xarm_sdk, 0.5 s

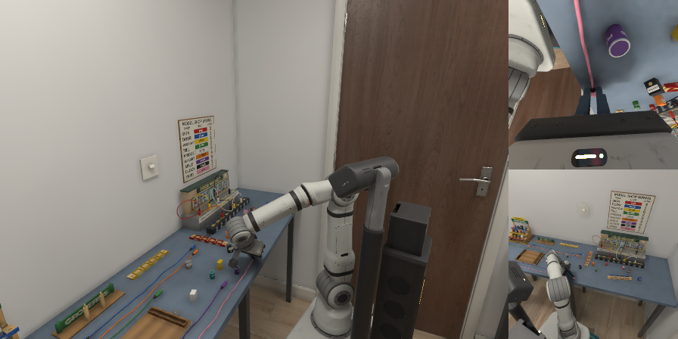R 332 148 25, 14 -57 -81, 98 21 2, 10. Base. Camera -205 836 622, 59 -76 -27, -79 -61 -1
arm.set_servo_cartesian([332.0, 148.1, 25.4, 178.3, 36.2, 101.2])
arm.set_gripper_position(81)
base.move(0.0, 0.0, 0.0)

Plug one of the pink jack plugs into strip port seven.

arm.set_servo_cartesian([320.4, 77.6, 42.5, 181.0, 30.3, 87.1])
arm.set_gripper_position(2)
base.move(0.1, 0.0, 0.0)
